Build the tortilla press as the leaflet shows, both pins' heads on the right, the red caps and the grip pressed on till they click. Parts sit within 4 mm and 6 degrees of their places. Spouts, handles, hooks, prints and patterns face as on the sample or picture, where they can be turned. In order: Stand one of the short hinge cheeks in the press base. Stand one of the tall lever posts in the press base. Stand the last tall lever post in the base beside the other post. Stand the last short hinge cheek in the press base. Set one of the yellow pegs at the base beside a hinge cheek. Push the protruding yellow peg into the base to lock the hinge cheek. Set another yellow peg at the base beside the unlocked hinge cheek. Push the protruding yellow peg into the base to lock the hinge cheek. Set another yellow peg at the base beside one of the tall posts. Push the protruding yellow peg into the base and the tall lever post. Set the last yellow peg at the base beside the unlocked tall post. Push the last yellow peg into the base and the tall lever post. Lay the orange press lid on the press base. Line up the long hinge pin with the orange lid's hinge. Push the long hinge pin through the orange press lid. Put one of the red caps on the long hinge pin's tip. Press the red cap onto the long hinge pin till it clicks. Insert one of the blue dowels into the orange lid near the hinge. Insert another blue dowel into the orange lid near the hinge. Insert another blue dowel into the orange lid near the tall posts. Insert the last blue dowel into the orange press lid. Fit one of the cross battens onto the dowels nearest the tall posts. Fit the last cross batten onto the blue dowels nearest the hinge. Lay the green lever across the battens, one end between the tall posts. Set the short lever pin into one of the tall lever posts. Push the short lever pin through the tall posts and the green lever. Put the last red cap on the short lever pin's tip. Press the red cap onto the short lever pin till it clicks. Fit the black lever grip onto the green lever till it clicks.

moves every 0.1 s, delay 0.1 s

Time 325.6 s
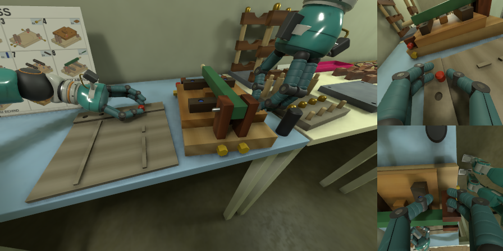C540 R542532313475597498511500401027t500478645i512521647m488521647e614460270 L460553338589539524510536407024t500521645i512480647m488480646e387504257 E500540

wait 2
Lt500497500i500505499m500504500
Lt500496500i500506499
Lm500504500
Lt500496500i500505500m500505500
Lt500496500i500504500
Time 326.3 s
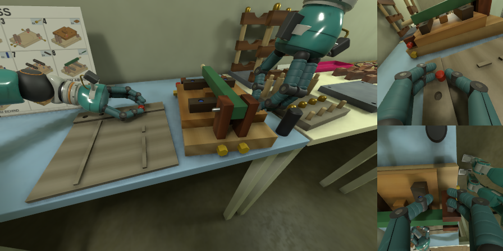C540 R542532313475597498511500401027t500478645i512521647m488521647e614460270 L460553338589539524510536407015t500517645i512486646m488484647e387504257 E500540

Lt500499500i500504500m500502500
Rm500501500 Lt500501500i500505500m500499500
Li500505500
Li500505500
Li500505500
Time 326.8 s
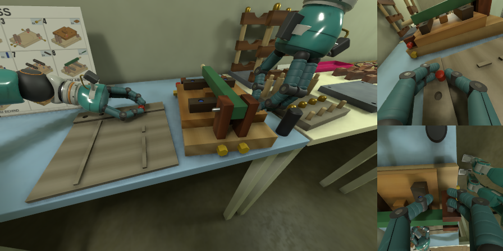C540 R542532313475597498511500401027t500478645i512521647m488522647e614460270 L460553338589539524510536407012t500517645i512493647m488484647e387504257 E500540

Lt500496499i500502499m500505499
Lt500488496i500507497m500510497
Lt500498500i500501500m500503500
Lt500495498i500504499m500506498
Lt500490496i500507497m500513495
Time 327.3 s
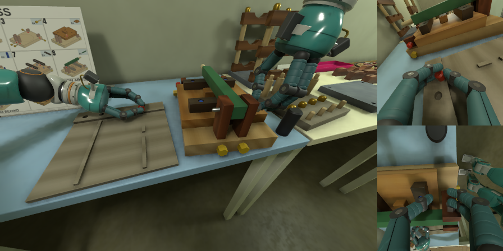C540 R542532313475597498511500401027t500478645i512521647m488522647e614460270 L460553338589539524510536407006t500514645i512498645m488484647e387504257 E500540

Rm500500499 Lt500484492i500512494m500517492
hold
Lt500485493m500518492
Lt500486494m500519492
Rm500500501
Lt500487494
L500498500
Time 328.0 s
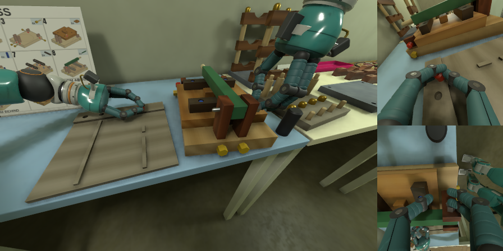C540 R542532313475597498511500401027t500478645i512521647m488522646e614460270 L460553338589539524510536407000t500512644i512504642m488484647e387504257 E500540

L501487499
L503476498502502501500
L509474492513507507500
Rm500499500 L517477485525513514500
L520482483532518518500e490484500
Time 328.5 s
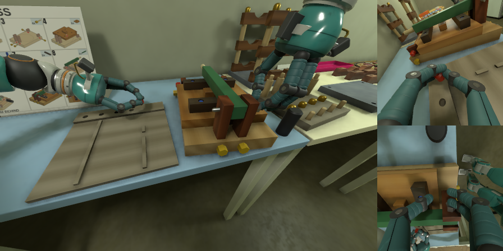C540 R542532313475597498511500401027t500478645i512521647m488522647e614460270 L463544335588542523500548412000t500512644i512504642m488484647e382496257 E500540

L519487484533521519500
L518492485532522518500
L516492486532524518500
L516494487531525517500
L516494488530526517500
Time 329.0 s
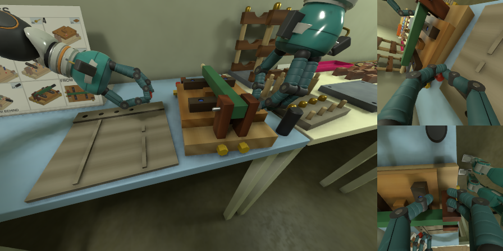C540 R542532313475597498511500401026t500478645i512521647m488521647e614460270 L473538327579559520450579466000t500512644i512504642m488485647e381488260 E500540

L515494488528527517500
Rm500501500 L514494487527528517500
L515495487527530517500
L515495488526531516500
L515495488524532515500t500487495m500520492
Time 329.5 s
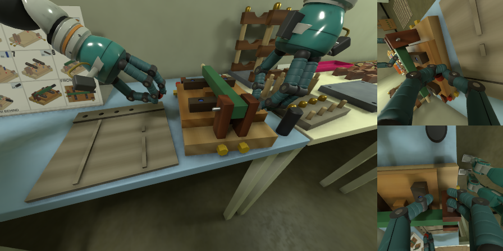C540 R542532313475597498511500401027t500478645i512521647m488521647e614460270 L481535320566573515428557539000t500512644i512504642m488485647e385482266 E500540

L515494488523533515500
L515494487522534515500
L516494487521535515500
L517495487520536514500
L519495486518537513500
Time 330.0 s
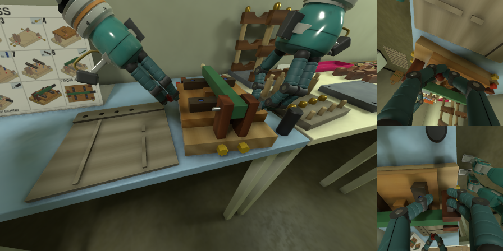C540 R542532313475597498511500401027t500478645i512521647m488521647e614460270 L490532313550586510469507595000t500512644i512504642m488485647e394477275 E500540

L521495484516538513500e526486519
L523496484515537512500e529486519
L524502487511529510500
L523508490507520506500
L514505495504510503500
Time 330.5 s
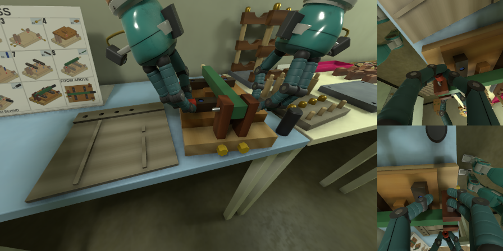C540 R542532313475597498511500401027t500478645i512521647m488522647e614460270 L501532306537593505525484595000t500512644i512504642m488485647e409472285 E500540

Li500506498m500520491
L500500500
hold
L501500500
L504500500499499499500
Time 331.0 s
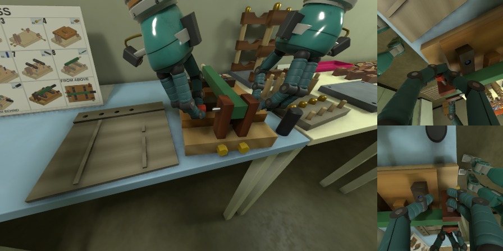C540 R542532313475597498511500401027t500478645i512521647m488522647e614460270 L504532305536593505531483594000t500512645i512505643m488485647e411472285 E500540

R501500499500500501500 L508501500
L509501500499499500500
L508500501
L506500501
L506500501
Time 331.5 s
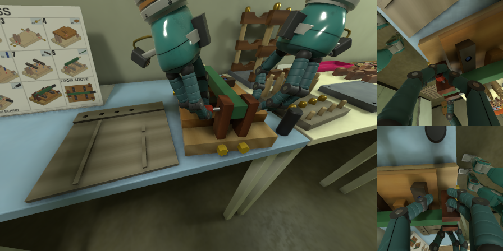C540 R542532313474597498511501401027t500478645i512521647m488522647e614460270 L507533305536593505529484594000t500512645i512505643m488485647e414473286 E500540

L506500501
L506500501
hold
hold
hold
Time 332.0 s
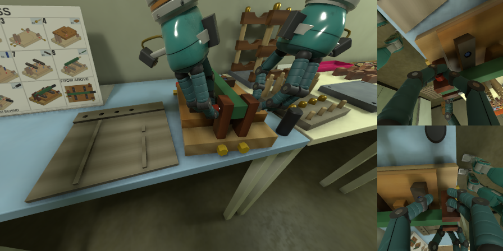C540 R542532313475597498512501401027t500478645i512521647m488522647e615460270 L510533305536593505529484594000t500512645i512505643m488485647e416473287 E500540

Lt500493497i500503498m500511496
Lt500499500i500501500m500501500
Lt500502500i500498500m500499500
Lt500503500i500497500m500497500
Rm500499500 Lt500504500i500496500m500497500
Lt500508500i500486501m500493499
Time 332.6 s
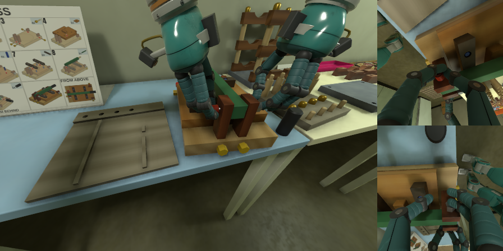C540 R542532313474597498512501401027t500478645i512521647m488522647e615460270 L510533305536593505529484594007t500516645i512503643m488482647e416473287 E500540

Li500475503m500492499
Li500472503m500495500
Li500481502m500499500
Li500494501m500503500
Rm500501500 Li500501501
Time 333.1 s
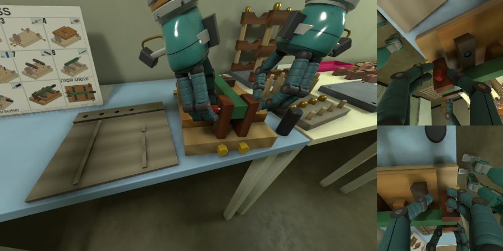C540 R542532313474597498512501401026t500478645i512521647m488521647e615460270 L510533305536593505529484594030t500522645i512476646m488476647e416473287 E500540

Lt500500501m500502500
hold
Li500501500
hold
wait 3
L494500499500499500500
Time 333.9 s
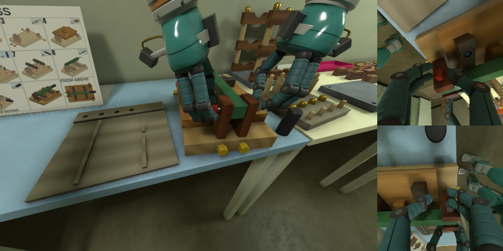C540 R542532313474597498511501401027t500478645i512521647m488522647e615460270 L510533305536593505529484594028t500523646i512478647m488478647e416473287 E500540

L485500499499498500500
L482500501497492501500
L487500505493482504500
L493500508491475506500
L497500509491474506500
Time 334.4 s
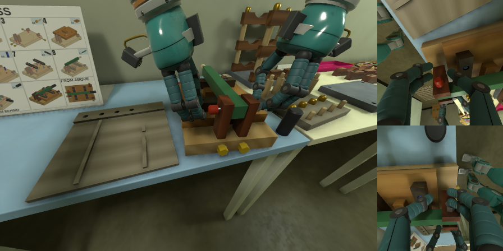C540 R542532313475597498511501401027t500478645i512521647m488522647e615460270 L503533307531595504506493600028t500523646i512478647m488478647e413472286 E500540

L500500507493480504500
R498500500 L505500504496490502500
R496500500 L508500502499497501500
R495500500 L508500501
R492500499 L509499501
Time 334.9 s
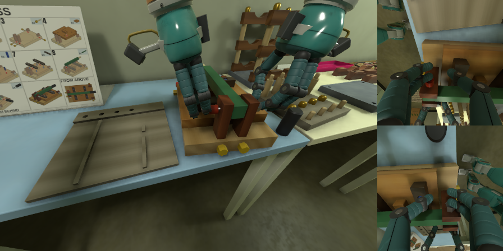C540 R542532313475597498512500401027t500478645i512521647m488522646e614460270 L504533309525597503487500599028t500523646i512478647m488478646e418472288 E500540

R490500498 L510499501
R487499498m500500501 L512499502
R484499498 L514498502
R483499498 L515498501
L515498501
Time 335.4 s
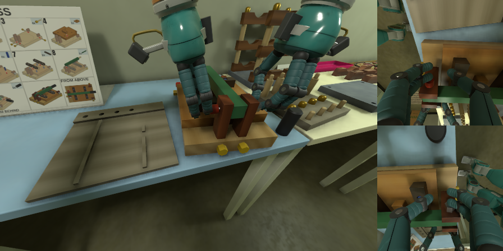C540 R542532313478597497512500401026t500478645i512521647m488521646e613460271 L505533309524597502488500599027t500523646i512478647m488479646e420472288 E500540

Rm500501502
hold
L515498501501498497500m500500502
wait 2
R486500499t500491500i500509500m500511502 L512498500
R488500499m500513502e497498502 L508498500
R491500499m500514502 L504498500m500499502
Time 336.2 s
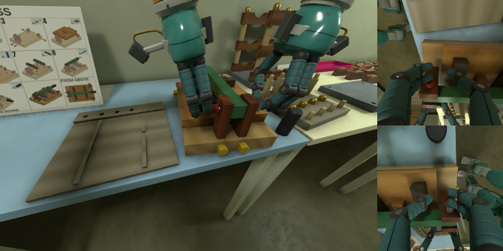C540 R541532313477597497513500401037t500472646i512527647m488524646e613460271 L505533309524597503488500599027t500523646i512478647m488479646e419472288 E500540

R495499499m500513502 L501499499
R498500498m500512502 L498499498
R501499498499503502500m500512502 L496498499m500498501
R507495499499509503500m500508501 L493493499
R513490499499517505500m500503500 L492486498m500499500
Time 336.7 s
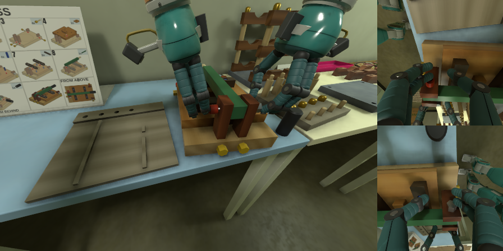C540 R542532313474597497510500400047t500469645i512530647m488537648e615459269 L503532309526596503487500599028t500523646i512478647m488478648e416471287 E500540

R515485498498527508500m500495499 L493478498m500500499
R515482496496536511500m500493499 L495473498
R514481496494540514500m500493499e524487468 L495473499e495482499
R513483496492540515500 L496477499e496484499
R514485496491540516500 L498487500e498491500
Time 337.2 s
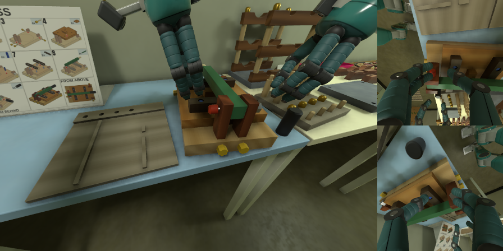C540 R549523312458590512452490413045t500469645i512530647m488532647e628453253 L500520308526596504487500599028t500523646i512478647m488478647e413463286 E500540

R514488496490539517500 L499496500
R514490496488538518500
R514492496488537519500
R513495496487536520500
R513498496486535521500
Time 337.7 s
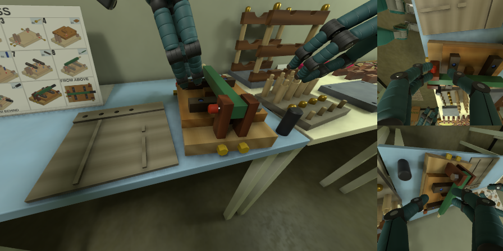C540 R556516310445578531417454469045t500469645i512530647m488531647e635449236 L499517308526596504487500599028t500523646i512478647m488478647e412462287 E500540

R513500496486535522500
R513502496486534523500
R512504496486533524500
R511507496486531525500
R509508497488527523500
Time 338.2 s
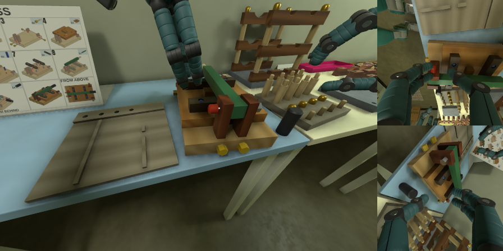C540 R563517308441563551447422533045t500469645i512530647m488531647e638447225 L499517308526596504487500599028t500523646i512478647m488478647e412462287 E500540

R508509498489524521500
R507508498491521519500
R505508498493516516500e503510494 Le499500500
R503507498495512514500e503512495 Le501500500
R504508498495512514500
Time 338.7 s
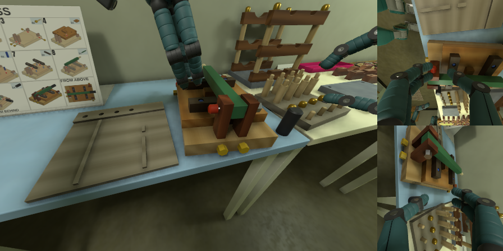C540 R567521307443551564494419559045t500469645i512530647m488531647e639450221 L499517308526596504487500599028t500523646i512478647m488478647e413462286 E500540

R504507499495512513500
R503509499494514515500
R504515498492519523500
R505520497491524531500
R504524498492525535500
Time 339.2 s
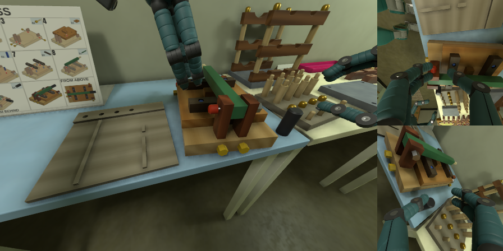C540 R569527306447539575540433563045t500469645i512530647m488531647e640458222 L499517308526596504487500599028t500523646i512478647m488478647e413462286 E500540

R502526498493524536500
R500527498494523536500e498554500
R498527498496521535500e495557497
R497525499498518531500
R497519499499513524500
